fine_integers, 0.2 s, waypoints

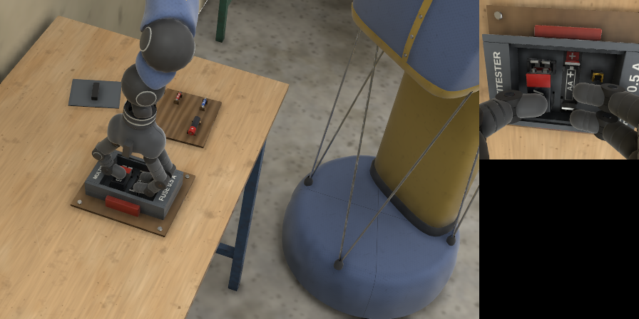R 884 69 45, 6 -6 -100, -64 77 -8, 24, tips 0 -24 158, 15 23 161, -15 23 160. Base. Camera 1355 1004 1243, -42 -54 -73, -85 52 10
88437,6879,4541,-10559,29203,-1205,2410,0,-2370,15805,1517,2310,16061,-1517,2271,15982,0,0,0

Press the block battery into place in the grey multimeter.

88144,7102,4348,-10699,29325,-865,2741,0,-2767,16663,1517,2322,16053,-1517,2238,15982,-1,-13,-3
